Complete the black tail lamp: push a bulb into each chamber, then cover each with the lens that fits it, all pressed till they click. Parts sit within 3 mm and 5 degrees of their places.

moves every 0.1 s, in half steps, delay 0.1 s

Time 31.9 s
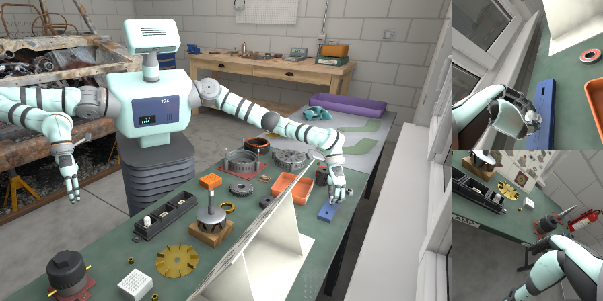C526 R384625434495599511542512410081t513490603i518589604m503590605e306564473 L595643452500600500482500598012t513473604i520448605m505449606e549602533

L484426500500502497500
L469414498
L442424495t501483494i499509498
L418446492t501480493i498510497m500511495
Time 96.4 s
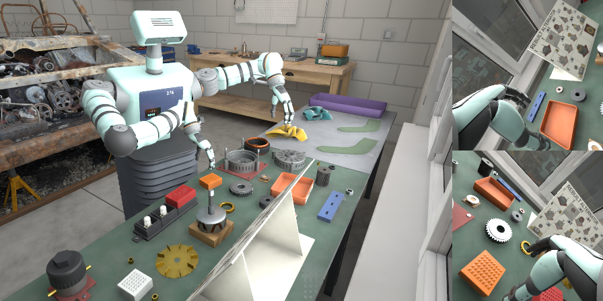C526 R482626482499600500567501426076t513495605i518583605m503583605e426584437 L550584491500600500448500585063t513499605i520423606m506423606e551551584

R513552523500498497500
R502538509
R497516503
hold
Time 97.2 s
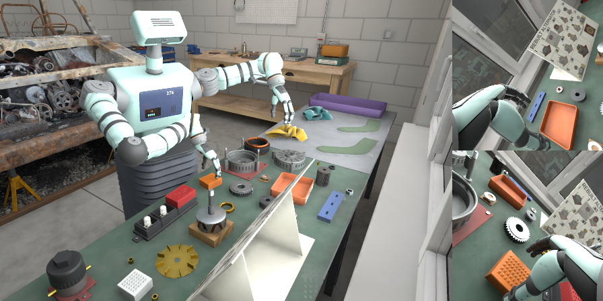C526 R487638488500600500568500427076t513495605i518583605m503583605e429595443 L550584491500600500448500585063t513499605i520423606m506423606e551551584

R496500496t500509501i500493501m500497500
R498510494t500500499i500498500m500499500
R497528497t500503500i500497500m500498500
R497538500t501518500i500488500m500492500
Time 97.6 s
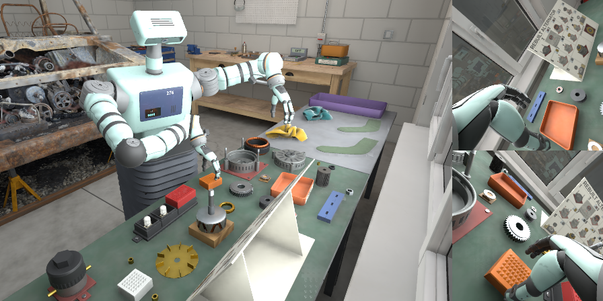C526 R486641487500600500568500427068t513499605i518579606m503581605e428596443 L550584491500600500448500585063t513499605i520423606m506423606e551551584

R499534501t500500499i500501500m500499500
R499524501t500496499
Rt500492499i500507499
R497500500i500503500
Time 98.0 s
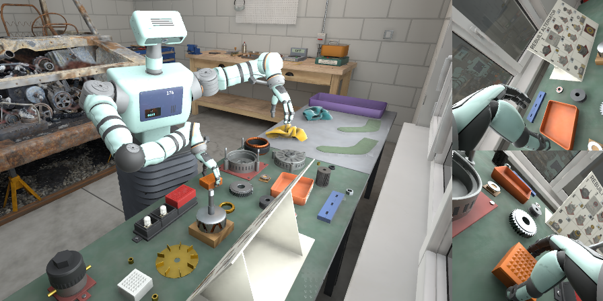C526 R487648487500600500568500427065t513501604i518578606m503579605e426601444 L550584491500600500448500585063t513499605i520423606m506423606e551551584

Ri500501500
hold
Rt500501500i500499500
hold
R497496500
hold
Rt500499500
R496496501
hold
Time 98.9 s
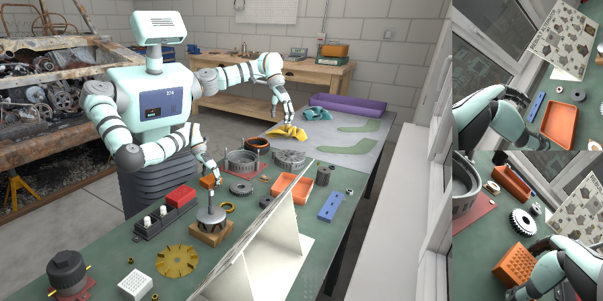C526 R486648487500600500568500427068t513499604i518580605m503580605e426601444 L550584491500600500448500585063t513499605i520423606m506423606e551551584

R497498500t500503500i500499500m500498500
Rt500506500i500496500m500495500
Rt500506500i500496500
Rt500506500i500496500m500495500
Rt500506500i500495500m500495500
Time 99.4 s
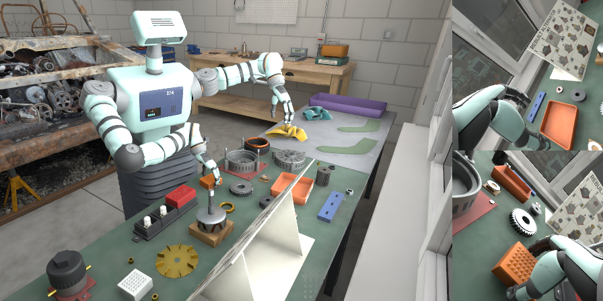C526 R486648487500600500568500427061t513503604i518576605m504576605e425601444 L550584491500600500448500585063t513499605i520423606m506423606e551551584

Rt500505500m500495500
Rt499500500i500495500m500501500
Rt500509500m500498500
Rt501520498i500490499m500494499
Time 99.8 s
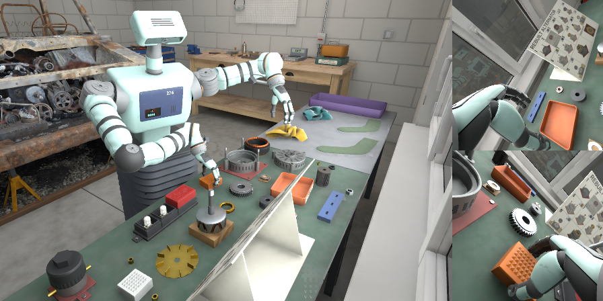C526 R486648487500600500568500427056t513505604i518573605m504574605e425601444 L550584491500600500448500585063t513499605i520423606m506423606e551551584

Rt502531495i499484499m500490499
Rt502529495i499483498
Rt502529494i499481498m500488498
Ri500480498
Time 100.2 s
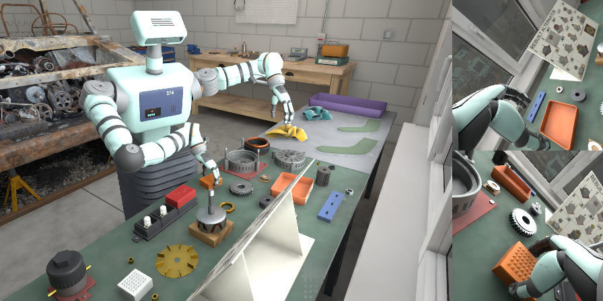C526 R486648487500600500568500427053t513508604i517573605m503574605e425601444 L550584491500600500448500585063t513499605i520423606m506423606e551551584

hold
hold
R499474501
R497450500
R492428494500496500500
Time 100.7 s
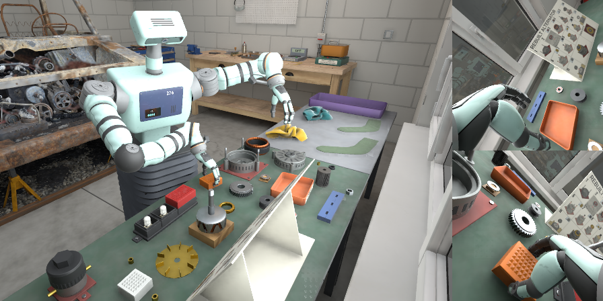C526 R486646487500600500568500427052t513508604i518573605m503573605e426600444 L550584491500600500448500585063t513499605i520423606m506423606e551551584

R485416484500494500500
R473422463500494500500
R458438441500492500500
R448458426500492500500e414490448
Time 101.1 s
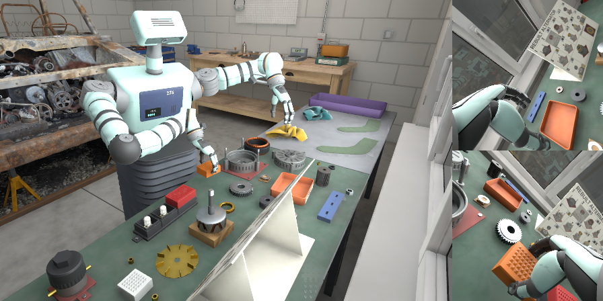C526 R484630483500600500571500430052t513508604i518573605m503573605e424590438 L550584491500600500448500585063t513499605i520423606m506423606e551551584

R444474419499492501500e398506457
R444486416499492501500
R444492419499492501500
R444496419500492500500
